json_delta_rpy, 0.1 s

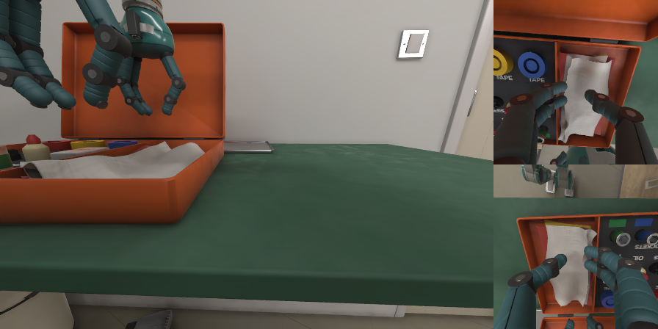R 326 221 1012, 1 0 -100, -22 98 0, 24, tips 0 -21 145, 12 20 147, -12 20 147. L 483 259 1012, 0 1 -100, 22 -97 -1, 25, tips 0 22 145, 12 -20 147, -12 -20 147. Base. Head 12 14. Camera 190 19 981, 95 19 -25, 20 -98 0

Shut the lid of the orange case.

{"right": {"position": {"x": 1.9, "y": -6.8, "z": 2.7}}, "left": {"position": {"x": -1.3, "y": -6.2, "z": 3.1}, "grip": 0.19}}
